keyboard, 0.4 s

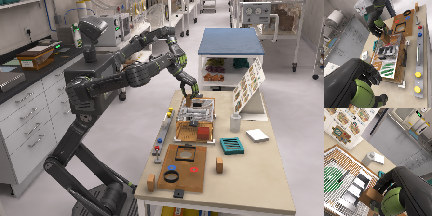R 112 617 1409, -1 100 0, 99 1 -15, 19, tips 15 30 124, 21 64 125, 4 63 125, -13 61 121, -27 62 109. L 57 553 1684, 0 100 0, -48 0 88, 31, tips 15 -24 125, 21 -70 126, 4 -70 125, -12 -70 122, -28 -73 109. Base. Camera 1665, -2 44 90, 100 5 0

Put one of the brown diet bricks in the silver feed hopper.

R> d4 f31 w27 q2 x15 thumb -2 0 0 ring 0 1 0 L> x1
